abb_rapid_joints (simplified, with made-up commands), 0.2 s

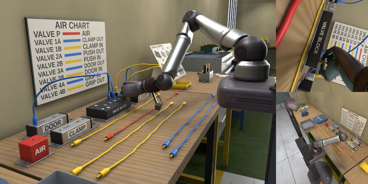R joints 33 69 46 119 0 -67 -116, 606 36 56, 74 -53 -42, 61 79 7, 1, tips 14 36 105, 19 58 109, 7 46 62, -10 43 56, -22 42 51. Torso joints 719. Base. Camera 0 1032 366, 46 -86 -24, -89 -47 -2
MoveAbsJ [32.8,69.0,45.8,118.6,0.3,-66.8,-115.6], v10, fine, tool0;
g_MoveTo 0.9;
Set_thumb [14.4,35.9,105.0];
Set_index [18.7,58.1,108.6];
Set_middle [6.7,45.5,62.2];
Set_ring [-9.9,43.2,55.6];
Set_little [-21.7,41.8,50.8];
Set_torso [719.2];
Set_base [0.0,0.0,0.0];

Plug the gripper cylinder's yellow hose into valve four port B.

MoveAbsJ [32.9,68.4,46.1,118.9,0.8,-66.6,-115.7], v20, fine, tool0;
g_MoveTo 0.0;
Set_thumb [21.2,60.9,88.0];
Set_index [24.2,32.2,87.6];
Set_middle [6.7,45.0,62.5];
Set_ring [-10.3,42.8,55.6];
Set_little [-21.3,41.7,51.0];
